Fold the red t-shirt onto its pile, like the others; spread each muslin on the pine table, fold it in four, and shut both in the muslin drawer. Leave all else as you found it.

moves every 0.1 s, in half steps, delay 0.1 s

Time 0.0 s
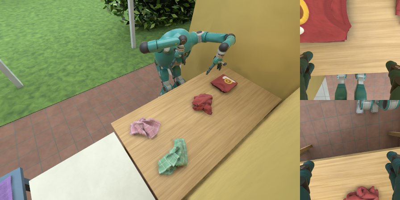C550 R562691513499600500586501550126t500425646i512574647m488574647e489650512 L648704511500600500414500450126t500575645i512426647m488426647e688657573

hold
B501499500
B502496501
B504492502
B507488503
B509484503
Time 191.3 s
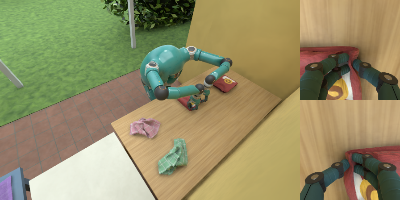C550 R589737427502600501441500581003t500492646i512511646m488513646e519665401 L614736449498600498559499419003t500512646i512491647m488494647e665679505

Li500513494m500514493
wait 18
R498486500500496498500 L500488502498498500500
R496470503499494496500 L499472504498494500500
R497460505499494494500 L497464505496492501500
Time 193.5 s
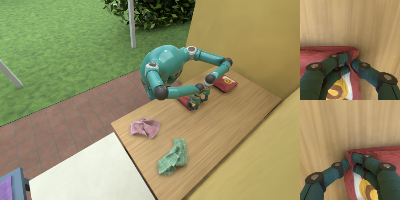C550 R589735427503600501440501580002t500492646i512510646m488512646e518665401 L614734449498600497560499420000t500511645i512492646m488495647e665678505

R497460505499494496500 L497462505496494499500
R496458503497492496500 L499460504498494498500
R496458503497492496500 L499460504498492500500
R497460505499494496500 L497460505496492501500
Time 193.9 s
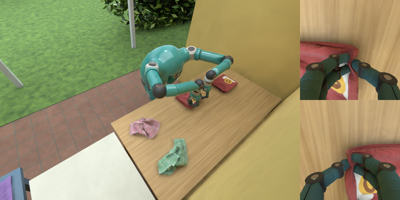C550 R589726427506600500436504576002t500492646i512510646m488512646e515661402 L613726450498600494564497424000t500511645i512492646m488495647e665674506

R497460505499494496500 L497460505496494499500
R494460503497496496500 L497460505496496499500
R494460503497498494500 L497460505496498499500
R497458505497498494500 L495460505495498497500
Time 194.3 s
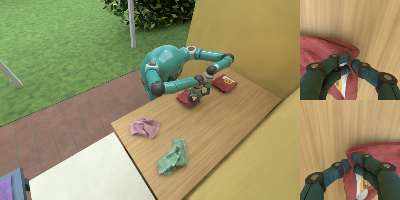C550 R588717428509600499433507574002t500492646i512510646m488512646e512657402 L612717451499600491567494426000t500511645i512492646m488495647e665669507

R495458505497498496500e487476508 L495458505495498497500e499468504
R494458503497500494500e489474510 L495456505494498497500
R494458503497500494500 L495458505494498497500
R494458503497498494500 L494458503495498497500
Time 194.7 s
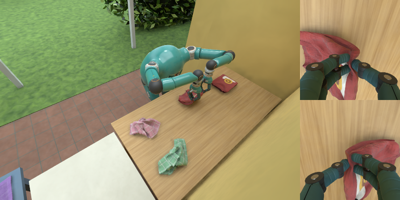C550 R587708429514599497433511573002t500492646i512510646m488512646e509653404 L611708452502599487568489428000t500511645i512492646m488495647e665663508

R494460503497498494500 L494460503496498499500
R494460503495500495500 L494460503494498497500
R494462501495500497500 L495462505494498497500
R496464501497498496500 L494464503495498497500
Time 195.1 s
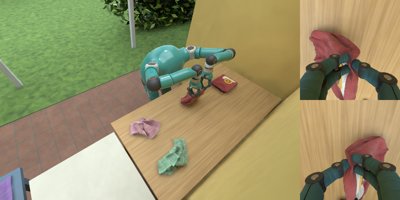C550 R586699429518598495433516573002t500492646i512510646m488512646e506649405 L610699452505598482569484429000t500511645i512492646m488495647e663658509

R496466499497498494500 L494466503495496497500
R496468499497494494500 L492468501496492499500
R496468499497490496500 L492470501496490499500
R497468496500486498500 L490470499498486498500
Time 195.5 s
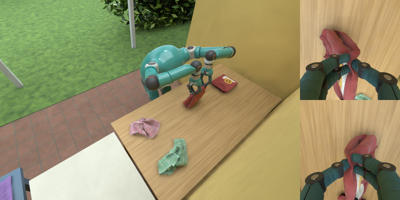C550 R585692429521597493431520570002t500492646i512510646m488512646e504647406 L609692452507598480572481433000t500511645i512493646m488495647e662654509

R497472494500484498500 L490470499500482498500
R497474492500482498500 L488472500498482498500
R497472490499482496500 L488472498497482496500e480464499
R497472490497482496500 L486474498498482498500e474454504
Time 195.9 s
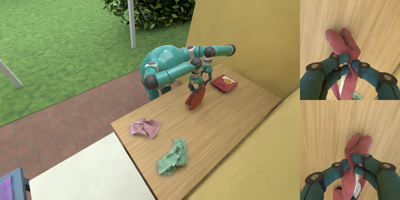C550 R584685428524597496423521561002t500492646i512510646m488512646e502646406 L606685452511597479579479443000t500511645i512493646m488495647e658649507

R498472488498484498500e490492503 L483474496500482498500e474460500
R500474486500484498500 L483474496500482498500
R500474484500482498500 L483474494498482498500
R500476484500482498500 L483476494498484498500
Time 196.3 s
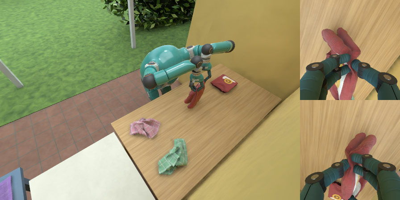C550 R584680426526597498418523552002t500492646i512510646m488512646e500645407 L603680452515597480585477453000t500511645i512493646m488495647e653640506

R500476484497482496500 L481476495498482498500
R499478482497482496500 L481478493498482498500
R499478482500484498500 L479478493498482498500
R501480480500484498500 L477478491498482498500
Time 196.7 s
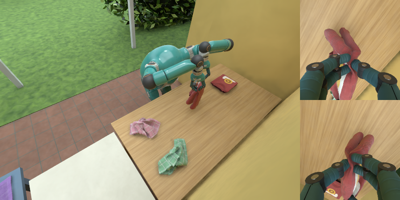C550 R584674421528596501411526539002t500492646i512510646m488512646e499646407 L599675450519596481591475466000t500510645i512493646m488495647e647636504

R501480480498482498500 L479480491499482496500
R503482477497482496500 L477482491499482496500
R503482477499484496500 L477484491498482498500
R501484476500484498500 L476484489498482498500
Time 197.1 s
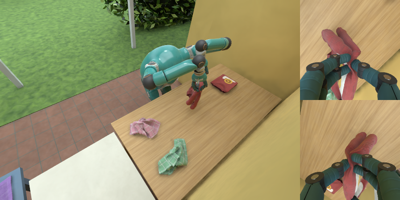C550 R585670417530595504408528527002t500492646i512510646m488512646e500646406 L594670448524596483594473479000t500510645i512493646m488495647e639632500

R501486478500484498500 L479486491498484498500
R502492486498490498500 L485492494
hold
R500498500500500500500 L500498502500498500500
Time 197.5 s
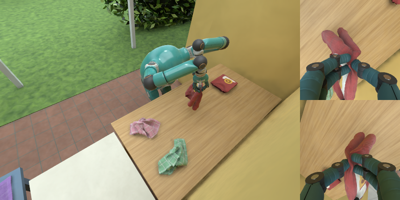C550 R585668413530595507406529518001t500492646i512510646m488512646e501647406 L590668446526595484595472488000t500510645i512494645m488495647e634629498

hold
L500500500
hold
hold
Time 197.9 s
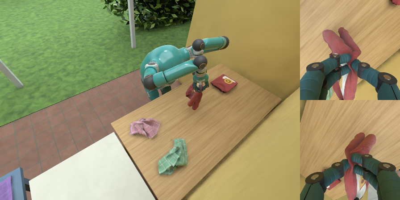C550 R585668413530595507406529518001t500492646i512510646m488512646e501647406 L591668446526595484595472489000t500510645i512494645m488495647e633629498

hold
hold
hold
hold
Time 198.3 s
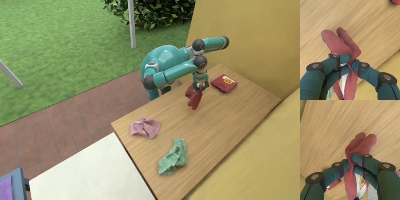C550 R585668413530595507406529518001t500492646i512510646m488512646e501647406 L591668446526595484595472489000t500510645i512494645m488495647e633629498

hold
hold
hold
hold
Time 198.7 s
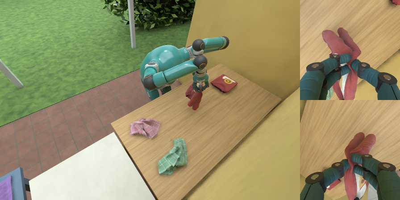C550 R585668413530595507406529518001t500492646i512510646m488512646e501647406 L591668446526595484595472489000t500510645i512494645m488495647e633629498

hold
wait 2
B500502503
B500506510
B500511521
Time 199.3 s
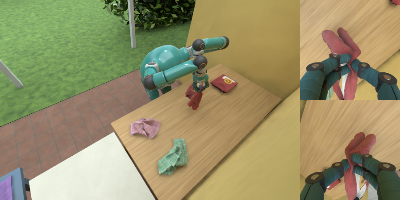C550 R585668413531595507406529518001t500492646i512510646m488512646e501647406 L591668446526595485595472489000t500510645i512494645m488495647e634629498

B500516531
B500522541
B500527549
B500530556
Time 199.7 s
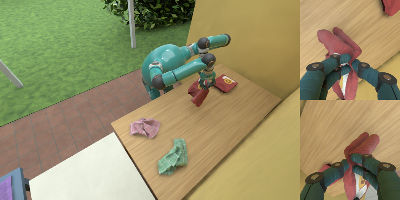C550 R598668420530595509405529511001t500492646i512510646m488512646e518647408 L601668453528595487596472496000t500510645i512494645m488495647e641629511

B499532561
R500500500 B499535565
B499536567
B499536568
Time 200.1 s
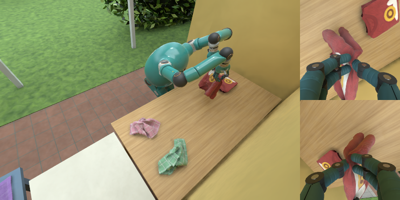C550 R631668445527595515405529492001t500492646i512510646m488512646e552647415 L627668478530595492595472515000t500510645i512494645m488495647e655629539

Lt500484492 B499536568
B499535565
B499532560
B500528553
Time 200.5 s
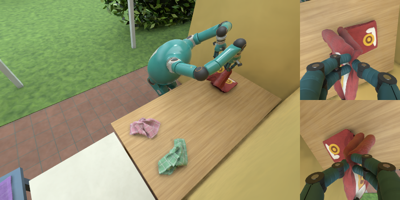C550 R659668476524595520408529473001t500492646i512510646m488512646e587647431 L649668508530595498590472533000t500510645i512494645m488495647e663629573

B500524546
B500520538
B500515528
B500510518
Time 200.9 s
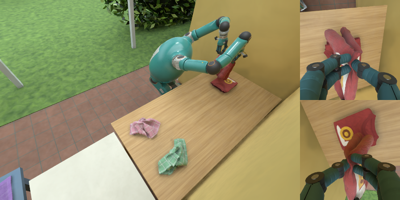C550 R674668501521595523413529460001t500492646i512510646m488512646e610647446 L660668531530595502584472546000t500510645i512494645m488495647e664629598

hold
hold
hold
hold
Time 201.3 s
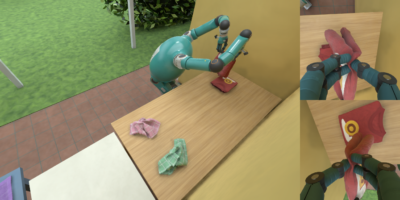C550 R677668507520595524414529458001t500492646i512510646m488512646e614647450 L661668537530595503583472549000t500510645i512494645m488495647e664629604

hold
hold
R498502488500498500500 L496502486500498500500
R498502474 L494502473
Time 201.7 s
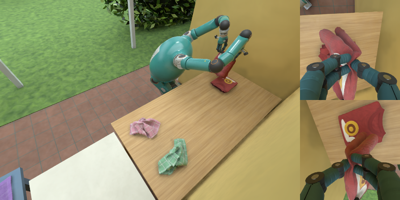C550 R677668507520595524414529458001t500492646i512510646m488512646e614647450 L661668536530595504583472549000t500510645i512494645m488495647e664629603

R498502468500496500500 L493502467500496500500
R498504470500496500500 L494504469500496500500
R498504472500496500500 L496504470500496500500
R500502472500496500500 L496502470500496500500
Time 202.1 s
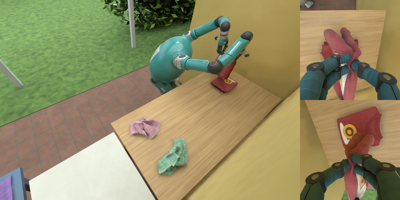C550 R677668501519595525415529456001t500492646i512510646m488512646e612648448 L660668530530595504582472551000t500510645i512494645m488495647e662629597

R498502472500496500500 L494502469500496500500
R498504470498496500500 L494504469
R498504470 L494504469500496498500
R500502472500496500500 L494502471
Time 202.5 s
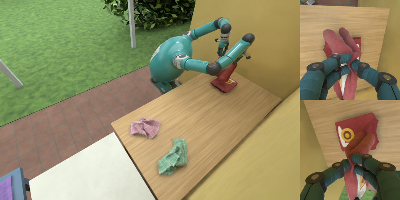C550 R676669496519595525416529453001t500492646i512510646m488512646e610650446 L659669524530595505580472553000t500510645i512494645m488495647e659630590

R498502472500496500500 L494502471500496500500
R498502470500496500500 L494502469
R498502470 L494504469500496500500
R498502470500496500500 L494504469
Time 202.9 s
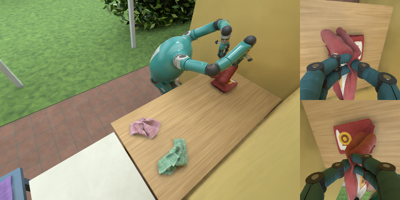C550 R676669489518595525418529451001t500492646i512510646m488512646e608651444 L658670517530595506579471555000t500510645i512494645m488495647e655631584

R498504472 L494502471498496500500
R498504472500496500500 L494502471498496500500
R498502472498496500500 L494502469500496498500
R498502470498496500500 L494504469500496498500
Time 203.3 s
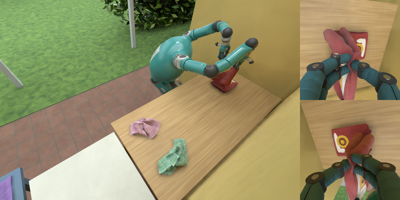C550 R676670483517595526419529449001t500493646i512510646m488512646e606652442 L657670510530595507577472557000t500510645i512494645m488495647e651632577

R498504470500496500500 L494504469500496500500
R500504474 L494502473
R500502484500498500500 L496502482500498500500
hold
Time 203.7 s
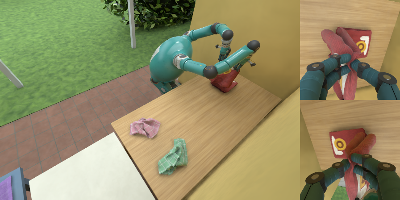C550 R675671476516595526420528447001t500493646i512510646m488512646e604653441 L656671503530595508576471559000t500510645i512494645m488495647e646634570

hold
hold
hold
hold
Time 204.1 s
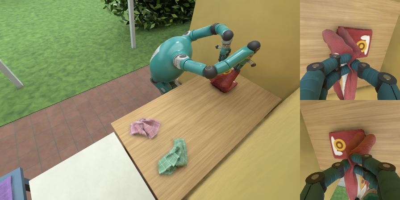C550 R675671476516595526421528446001t500493646i512510646m488512646e604653441 L656671502530595508575471559000t500510645i512494645m488495647e645634569

hold
hold
hold
hold
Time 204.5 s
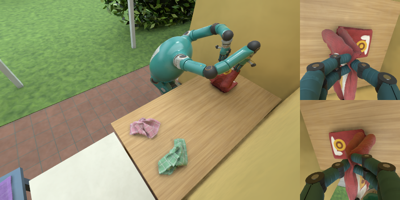C550 R675671476516595526421528446001t500493646i512510646m488512646e604653441 L656671502530595508575471559000t500510645i512494645m488495647e645634570

hold
hold
hold
hold
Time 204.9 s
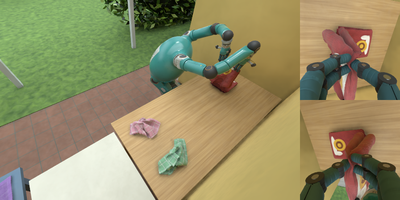C550 R675671476516595526421528446001t500493646i512510646m488512646e604653441 L656671502530595508575471559000t500510645i512494645m488495647e645634570

hold
hold
hold
hold
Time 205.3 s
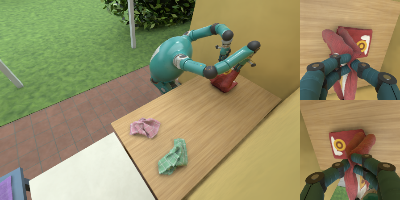C550 R675671476516595526421528446001t500493646i512510646m488512646e604653441 L656671502530595508575471559000t500510645i512494645m488495647e645634570

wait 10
R502514498 L502514498
R503528495 L503528495
R503534495e487508492 L504534497
R504532497 L504532499
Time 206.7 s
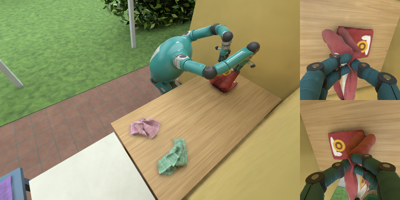C550 R676673476516595526421528446001t500493646i512510646m488512646e604654441 L656673502530595508575471559000t500510645i512494645m488495647e646635569

R504530499 L504530499
R504530501 L504528501
R504526501498500500500 L504526501498500502500
R506524503 L505524503
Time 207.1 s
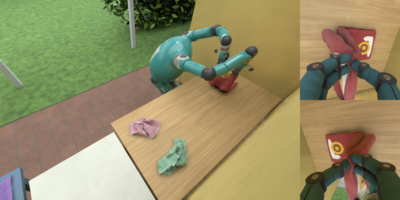C550 R676681475516595526421528446001t500493646i512510646m488512646e602656439 L657681502530595508575471559000t500510645i512494645m488495647e649638570

R511522507498500502500 L509522507498502502500
R516520510496500503500 L514520510499502504500
R520518513496500503500 L520518513499500504500
R523518517496500503500 L523518517499500504500
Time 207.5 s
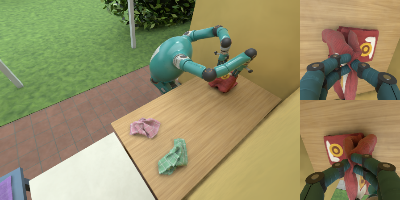C550 R678686477515596524420526445001t500493646i512510646m488512646e604657440 L659686503528596506576474559000t500510645i512494645m488495647e653640572

R525516519496500503500 L525516519499500504500
R525516519496500503500 L525516519499500504500
R525516519 L525516519499500504500
R525518517498500502500 L525518519499500504500
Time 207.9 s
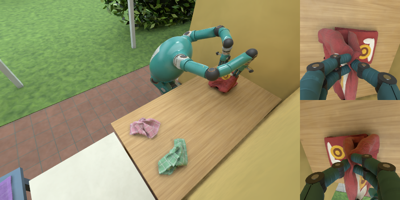C550 R683689481513597522420523445001t500493646i512510646m488512646e610658442 L664689507525597505577477559000t500510645i512494645m488495647e659642577

R522518515496500503500 L522518515499500504500
R522518515496500503500 L522518515499500504500
R520518515496500503500 L520518515499500504500
R520520513497500505500 L520518515497500505500
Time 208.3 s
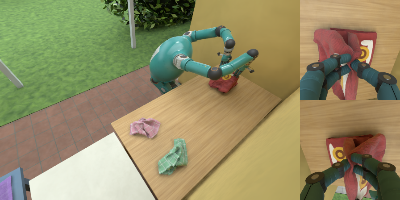C550 R688693484511597520420521444001t500493646i512510646m488512646e616659446 L669693511522597504578480559000t500510645i512494645m488495647e664644582

R520518515497498505500 L520518513497500505500
R522518515 L520518515499500504500
R522518513496500503500 L520520515499500504500
R520520513497500505500 L520518515497500505500
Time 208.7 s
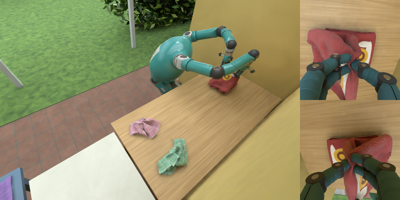C550 R693697488508598518420517443001t500493646i512510646m488512646e621660449 L673698514519598502579484560000t500510645i512494645m488495647e668647586

R520518515497500505500 L520518515
R520520515496500503500 L520518513499502504500
R520518513496500503500 L520520513499502504500
R520520513 L520520515497500505500
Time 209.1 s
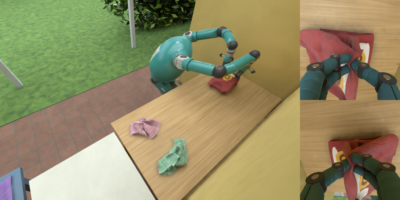C550 R697702491505599515419513443001t500493646i512510646m488512646e627662454 L677702517516599500580487559000t500510645i512494645m488495647e672650591

R520520515496500503500 L520520515497500505500
R520520515497500505500 L520520513
R520520513497498505500 L518520514499500504500
R518520514 L518520514499500504500
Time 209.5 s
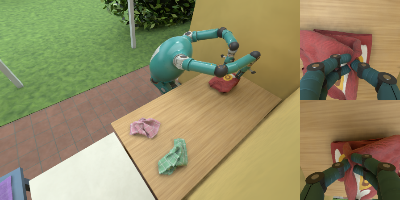C550 R701706494503599513419510442001t500493645i512510646m488512646e632663458 L682706520513599498580490559000t500510645i512494645m488495647e675653595

R518520514496500503500e519498524 L520520513497500505500
R518520514496500503500 L518520514497500505500
R520520513496500503500 L518520516
R520522513497500505500 L518522514499500504500
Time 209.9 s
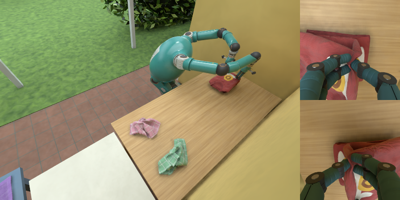C550 R705710497500599510419506441001t500493645i512510646m488512646e636664464 L686711523510599496580494559000t500510645i512494645m488495647e678656600

R518522514497500505500 L518522514497500505500
R518524514 L518522514497500505500
R516524514496500503500 L518522514499502504500
R516524512497500505500 L518524512499500504500
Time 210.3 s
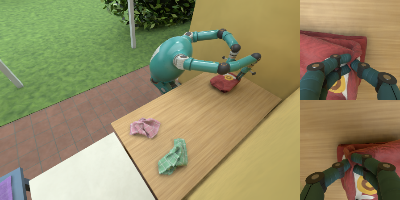C550 R709715500498600508419503441001t500493645i512510646m488512646e641666469 L689715526507600494581498559000t500510645i512494645m488495647e680660604

R516524512 L516524512498500502500
R516524512498500502500 L514526512498500502500
R516526510 L514526510498500502500
R514526510498498502500 L514526510498500502500
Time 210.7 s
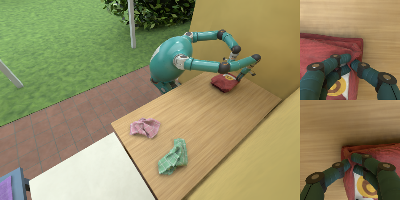C550 R712721503495600506419500441001t500493645i512510646m488512646e644669475 L693721529504600493581500559000t500509645i512494645m488495647e682663607

R514526510496498503500 L514526510498500502500
R511526509 L512526511498500502500
R507516505 L507518507
hold
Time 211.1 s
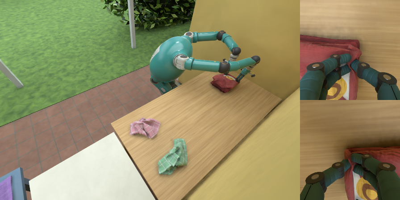C550 R715726505493600504420497441001t500493645i512510646m488512646e647671481 L695726531503600492581503559000t500510645i512494645m488495647e683667609

hold
hold
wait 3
R500502500
R498502498 L498502498
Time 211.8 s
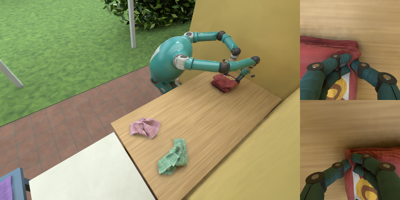C550 R715727505494600504420498441001t500493645i512510646m488512646e647672481 L696727531503600492581503559000t500510645i512494645m488495647e683667610

R496504499500500502500 L496502499
R494504497 L494504497
R494504497 L494504497
R494504497 L494504497
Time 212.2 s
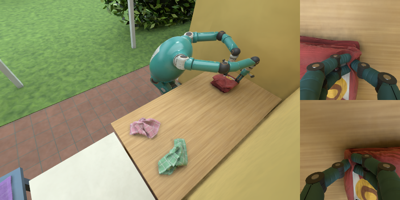C550 R714727504493600505420497441001t500493645i512510646m488512646e647672480 L695727531503600492581503559000t500510645i512494645m488495646e683667609

R494504497 L494502499
hold
L498502500
hold
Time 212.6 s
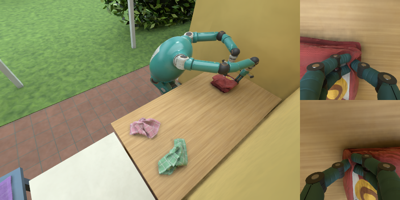C550 R713728504493600505420497441001t500493645i512510646m488512646e646672478 L694728531503600492581503559000t500510645i512494645m488495646e683668609

hold
L500500500500500502500
Rt500513493i500490496m500490497 Lt500488494i500507497m500509495
Rt500500497i500499498m500499499 Lt500499497i500497499m500498498
Rt500489500i500508500m500506500 Lt500509500i500488501m500488500
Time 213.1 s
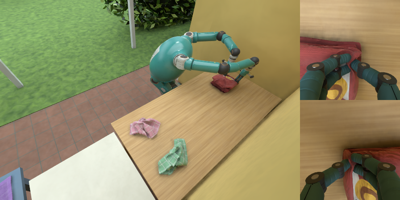C550 R713728504493600505420497441001t500493645i512510646m488512646e646672478 L694728531502600492581503559000t500510645i512494645m488495646e683668609

Rt500487501i500510501m500508501 Lt500511501i500486502m500485501
Rt500488501i500511501m500508501 Lt500512502i500488502m500485501
Rt500494500i500505501m500505501 Lt500506501i500494501m500493501
Rt500498500i500502500m500502500 Lt500502500i500498500
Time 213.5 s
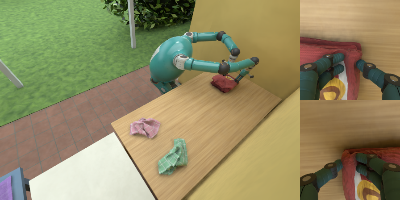C550 R713728504493600505420497441023t500479646i512519646m488519646e646672478 L694728531502600492581503559023t500521645i512481647m488481646e683668609

Rt500501500 Lt500499500
Rt500501500
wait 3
Lm500500499
hold
hold
R504484501502502500500 L503486504502500498500m500500501
R509468505504502497500 L507470507503500495500m500500501
R509460505503500495500 L507460507501500496500
